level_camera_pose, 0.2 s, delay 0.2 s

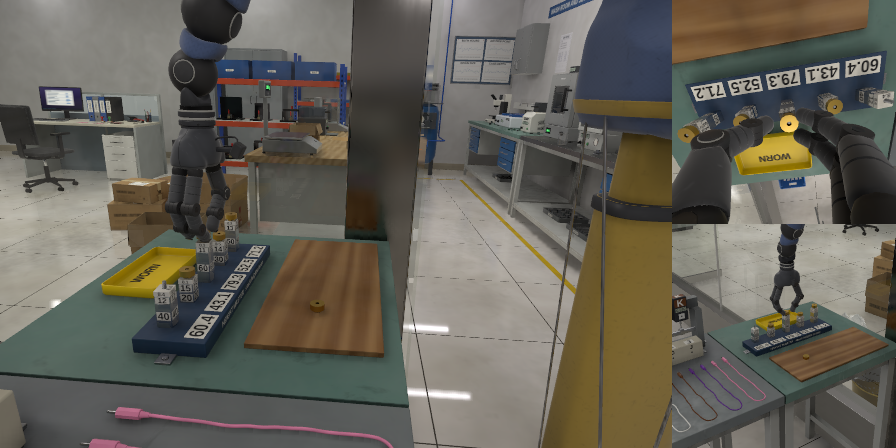R -234 241 721, 0 100 0, -29 0 -96, 27, tips 0 -25 176, 15 24 178, -15 24 178. Base. Camera 373, 1 31 95, 100 -3 0
R442560430500600500471500404027t500500500i500500500m500500500 B500500500

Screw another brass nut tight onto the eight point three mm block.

R441560430500600500556500417028i500499500
